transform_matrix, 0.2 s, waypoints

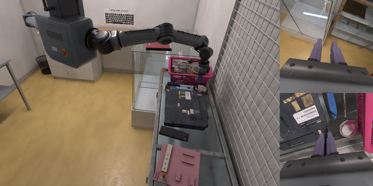R 450 -724 1083, 0 0 -100, 97 26 0, 9. L 477 259 1164, 43 -61 -67, -82 -57 0, 26. Base. Camera -663 -917 1758, 68 42 -60, 53 -84 2
right matrix: -0.258 0.966 0.001 0.450 0.966 0.258 -0.001 -0.724 -0.001 0.001 -1.000 1.083; gripper: 0.009
left matrix: 0.381 -0.820 0.426 0.477 -0.548 -0.572 -0.610 0.259 0.745 -0.001 -0.667 1.164; gripper: 0.026
base: 0.000 0.000 0.000

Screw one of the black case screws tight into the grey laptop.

right matrix: -0.521 0.854 0.000 0.451 0.854 0.521 0.000 -0.725 0.000 0.000 -1.000 1.085; gripper: 0.000
left matrix: 0.381 -0.820 0.427 0.477 -0.548 -0.572 -0.611 0.259 0.745 -0.001 -0.667 1.164
